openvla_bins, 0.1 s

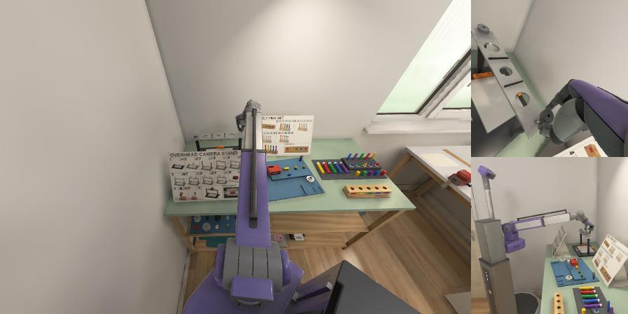R 32 -188 1061, 0 72 69, -48 -60 63, 7, tips 15 27 121, 15 64 122, 7 32 70, -8 28 65, -17 31 56. Base. Head -49 44. Camera 1668, 0 -72 -69

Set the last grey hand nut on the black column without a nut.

128 129 129 128 128 128 0 128 128 128 128 128 128 128 128 128 128 128 128 128 128 128 128 128 128 128 128
